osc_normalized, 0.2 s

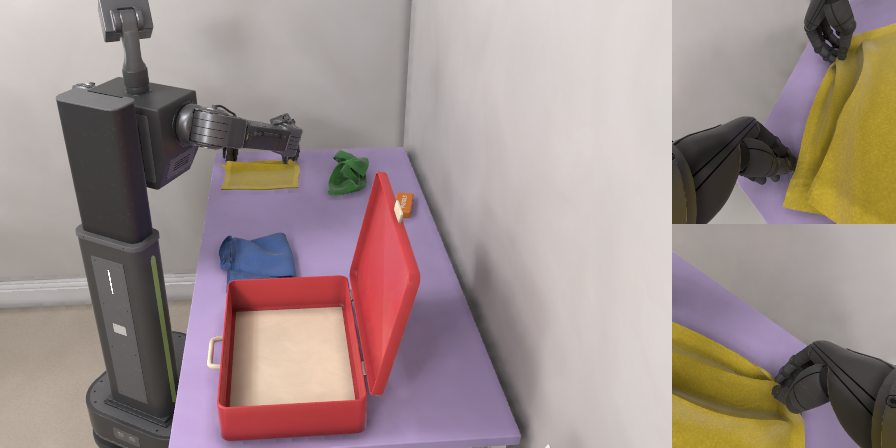R 676 -86 13, -3 -1 -100, 96 28 -3, 2, tips 15 35 102, 18 50 105, 3 50 105, -11 45 103, -23 47 92. L 591 89 14, -3 0 -100, -100 5 3, 0, tips 12 -38 105, 18 -44 106, 3 -41 106, -11 -38 103, -23 -40 92. Base. Camera -1319 -1230 1097, 78 37 -51, 43 -90 0

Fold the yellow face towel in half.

[0.000, 0.000, 0.000, 0.000, 0.000, 0.000, 1.00, 0.000, 0.000, 0.000, 0.000, 0.000, 0.000, 0.000, 0.000, 0.000, 0.000, 0.000, 0.000, 0.000, 0.000, 0.000, -0.007, 0.000, 0.036, 0.006, 0.022, 0.020, 0.99, 0.009, -0.081, -0.047, -0.001, 0.046, -0.023, 0.002, 0.030, -0.013, 0.000, 0.000, 0.000, 0.000, 0.000, 0.000, 0.000, 0.000, 0.000]
